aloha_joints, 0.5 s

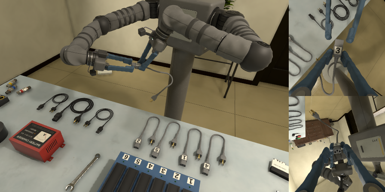R joints 81 18 -86 54 -77 136 -140, 483 -15 263, -79 55 -28, -60 -78 17, 42. L joints 88 38 -77 129 -127 92 -152, 435 18 257, 26 -39 -88, -61 -78 17, 24. Camera 1011 527 667, -60 -51 -61, -66 75 3
[1.538, 0.665, -1.336, 2.250, -2.212, 1.611, -2.647, 0.20, 1.407, 0.311, -1.494, 0.946, -1.351, 2.376, -2.451, 0.34]

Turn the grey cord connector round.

[1.539, 0.664, -1.336, 2.250, -2.211, 1.613, -2.647, 0.00, 1.371, 0.334, -1.449, 1.046, -1.313, 2.270, -2.335, 0.34]
